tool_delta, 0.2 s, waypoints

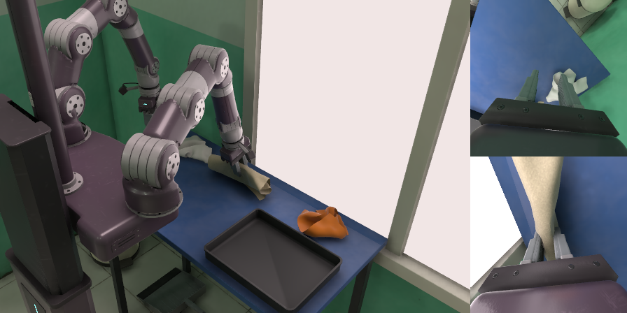R 32 978 1316, 19 96 19, -66 27 -70, 23. L -271 889 1447, 0 100 0, 22 0 98, 41. Base. Camera 1041, 1 58 82, 100 -1 0

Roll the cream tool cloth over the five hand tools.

R500495502501500500494 L500500500 B500500500
